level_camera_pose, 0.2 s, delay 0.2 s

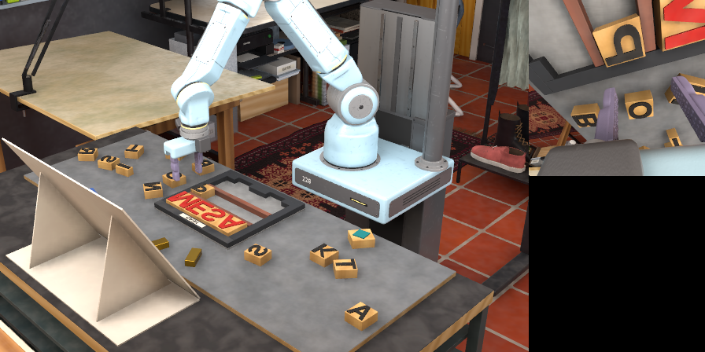R -175 782 1589, 0 100 0, -77 0 -64, 54. Base. Camera 855, -1 45 89, 100 1 0
R456696647500600500423500436054 B500500500

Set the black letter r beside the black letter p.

R434695663500600500410500456055
